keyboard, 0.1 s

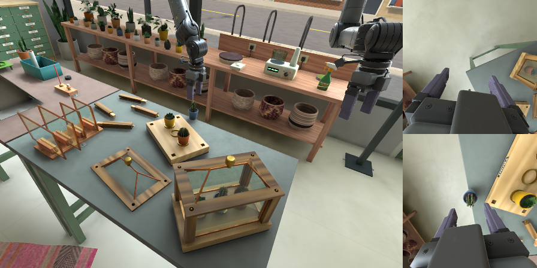R 4 471 906, 0 100 0, -49 0 -87, 64. L 498 310 556, 7 99 -15, -91 0 -43, 94. Base. Camera 607, 5 61 79, 100 -8 0

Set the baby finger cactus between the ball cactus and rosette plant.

R> f6
